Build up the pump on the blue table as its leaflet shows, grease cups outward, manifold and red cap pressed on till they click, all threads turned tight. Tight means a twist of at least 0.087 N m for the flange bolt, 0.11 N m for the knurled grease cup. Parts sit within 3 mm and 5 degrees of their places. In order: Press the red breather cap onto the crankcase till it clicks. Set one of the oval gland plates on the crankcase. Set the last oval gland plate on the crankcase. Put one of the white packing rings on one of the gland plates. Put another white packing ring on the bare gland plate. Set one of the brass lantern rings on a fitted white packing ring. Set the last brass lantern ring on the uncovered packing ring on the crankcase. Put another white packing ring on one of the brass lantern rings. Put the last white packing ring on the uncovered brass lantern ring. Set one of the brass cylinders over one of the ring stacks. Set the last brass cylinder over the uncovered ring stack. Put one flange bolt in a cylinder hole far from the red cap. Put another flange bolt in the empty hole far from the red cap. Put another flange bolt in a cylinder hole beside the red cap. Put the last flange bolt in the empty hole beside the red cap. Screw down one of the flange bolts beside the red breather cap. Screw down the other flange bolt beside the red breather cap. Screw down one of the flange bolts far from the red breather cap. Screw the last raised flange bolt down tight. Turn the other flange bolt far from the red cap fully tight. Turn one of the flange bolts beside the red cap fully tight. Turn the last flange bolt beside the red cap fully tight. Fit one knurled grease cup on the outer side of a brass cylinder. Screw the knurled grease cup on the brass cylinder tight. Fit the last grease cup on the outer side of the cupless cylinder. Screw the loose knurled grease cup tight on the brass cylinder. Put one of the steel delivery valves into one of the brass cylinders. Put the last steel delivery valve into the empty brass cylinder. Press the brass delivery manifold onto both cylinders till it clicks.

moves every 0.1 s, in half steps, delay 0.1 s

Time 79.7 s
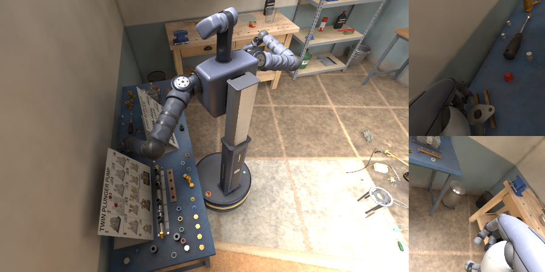C551 R573704613501600500414500551018t515524624i515570625m506543574r490541566l479539559e636671537 L369755436504599512589502455018t517476607i517431608m506455562r490458557l478458552e439667372

L502478500
L502456500
L500426500
L500402500500504500500e503430487
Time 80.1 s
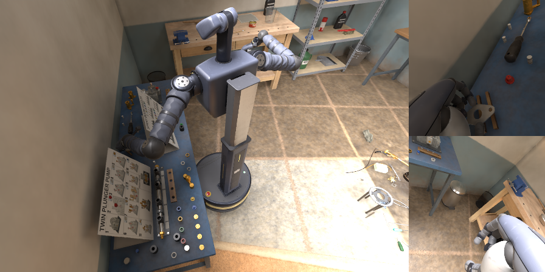C551 R573704613501600500414500551018t515524624i515570625m506543574r490541566l479539559e636671537 L369749436504599512589502455018t517476607i517431608m506455562r490458556l478458551e440661370

L500386500500514500500e501402487
Re500500500 L500382502500526498500e495394495
L501396516500540498500e493424504
Re498506502 L502414528500552500500e496478501
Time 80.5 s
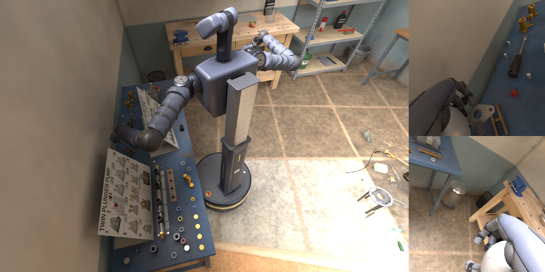C551 R573704613501600500414500551018t515524624i515570625m506543574r490541566l479539559e636672537 L369725436505599511583502444018t517476607i517431608m506455562r490458556l478458551e440642369

L505424544502560500500
L509428565504566497500
L514434587502572498500
L514438599502574498500
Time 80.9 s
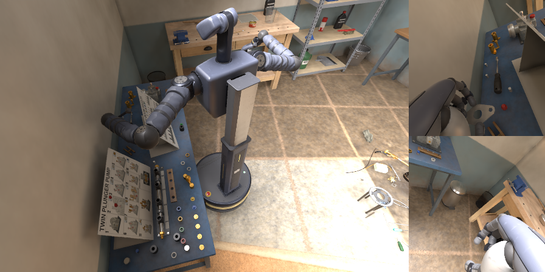C551 R573704613501600500414500551018t515524624i515570625m506543574r490541566l479539559e636672537 L371709447510599509550502413018t517476607i517431608m506455562r490458556l478458551e433646372

L516442607502574498500
L518444609500574498500
L522448608500574498500
L528454605500572498500
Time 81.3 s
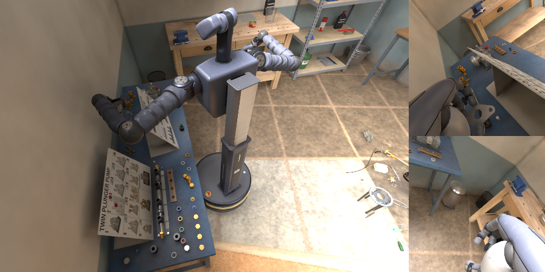C551 R573704613501600500414500551018t515524624i515570625m506543574r490541566l479539559e636672537 L375696469514599501497502400018t517476607i517431608m506455562r490458556l478458551e412647386

L536460605500572498500
L546468603500572498500
L554476601500572498500
L561482598500572498500
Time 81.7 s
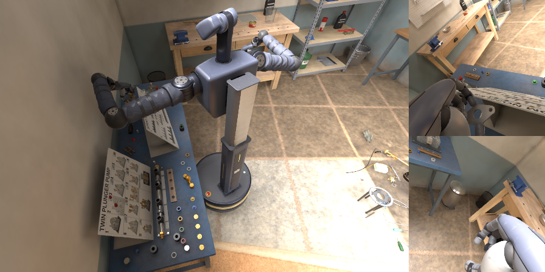C551 R573704613501600500414500551018t515524624i515570625m506543574r490541566l479539559e636672537 L384688491514599493446502416018t517476607i517431608m506455562r490458556l478458551e394646409

L569490596500572498500e451486629
L577498594500572498500e462482634
L577506588500572500500
L572514581500572500500
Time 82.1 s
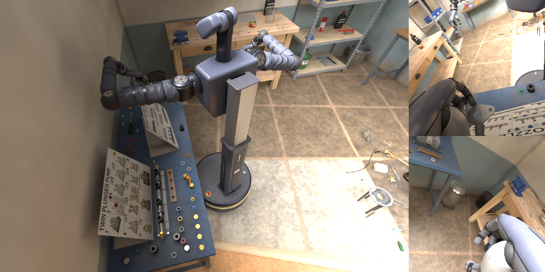C551 R573704613501600500414500551018t515524624i515570625m506543574r490541566l479539559e636672537 L398687511510599486410503456018t517476607i517431608m506455562r490458556l478458551e385643437

L562526571500572498500
L551542557500570498500
L537556539500564500500e511514602
L521566520500556500500e514516579
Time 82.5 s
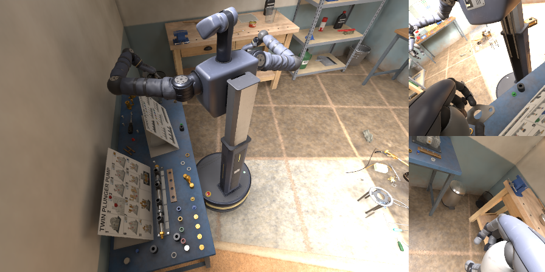C551 R573704613501600500414500551018t515524624i515570625m506543574r490541566l479539559e636672537 L411694525502598483400504507018t517476607i517431608m506455562r490458556l478458551e386646463

L507568507500548500500
L502562500500538500500
L500550500500530502500
L500538498500522502500
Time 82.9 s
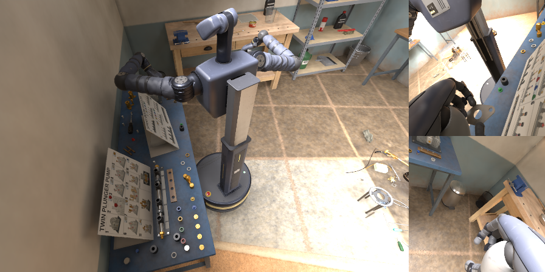C551 R573704613501600500414500551018t515524624i515570625m506543574r490541566l479539559e636672537 L412707527496598483408504539018t517476607i517431608m506455562r490458556l478458551e389651472

L500522500500514500500
L500508500500506500500
hold
hold
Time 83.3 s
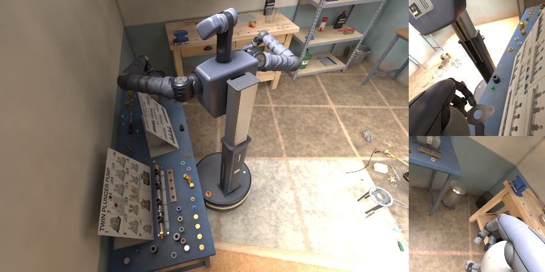C551 R573704613501600500414500551018t515524624i515570625m506543574r490541566l479539559e636672537 L412712527495598483412503547018t517476607i517431608m506455562r490458556l478458551e389652474

hold
L500500500 B507500500
B519500500
B534500500
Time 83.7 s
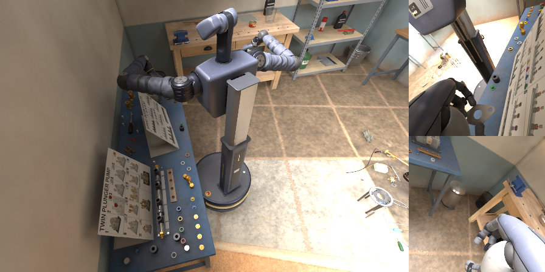C551 R572704615500600501414500551018t515524624i515570625m506543574r490541566l479539559e634672540 L411711528494598484412503547018t517476607i517431608m506455562r490458556l478458551e388652477

B546500500
B556500500
B560500500
B561500501
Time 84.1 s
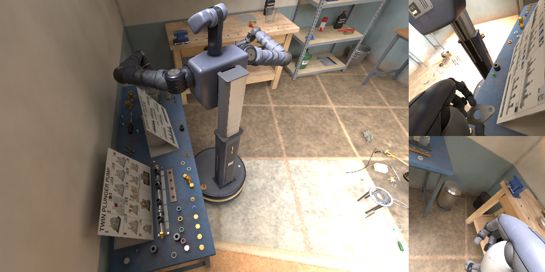C551 R560704635501600500414500551018t515524624i515570625m506543574r490541566l479539559e622672559 L399712549495598483412503547018t517476607i517431608m506455562r490458556l478458551e376652496

B557500501
B550500500
B540500500
B526500500
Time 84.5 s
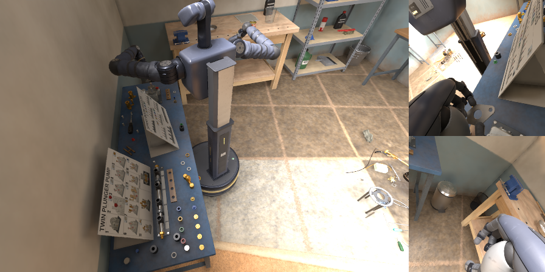C551 R548705654501600500414501551018t515524624i515570625m506543574r490541566l479539559e611672578 L387712568495598483412504547018t517476607i517431608m506455562r490458556l478458551e365652514

B511500500
hold
hold
hold
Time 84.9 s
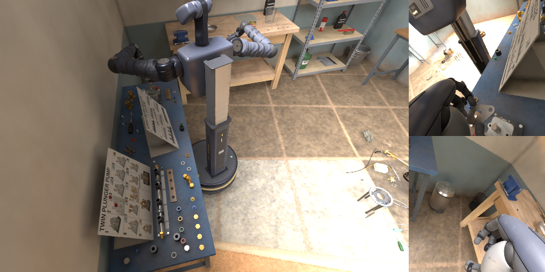C551 R548704655500600500414500551018t515524624i515570625m506543574r490541566l479539559e610672580 L387711569495598483412503547018t517476607i517431608m506455562r490458556l478458551e364652517

hold
hold
hold
hold
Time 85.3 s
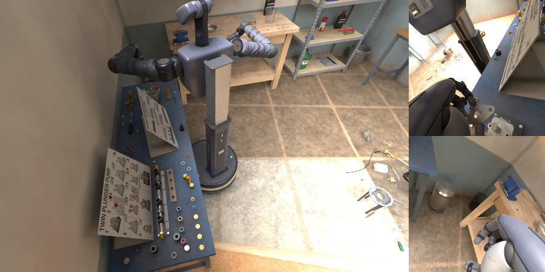C551 R547704656501600500414500551018t515524624i515570625m506543574r490541566l479539559e610672580 L386712570495598483412503547018t517476607i517431608m506455562r490458556l478458551e364652517

L502508498500512500500
L502522500500528500500
L502536500500546500500
L502544500500556500500e516512536
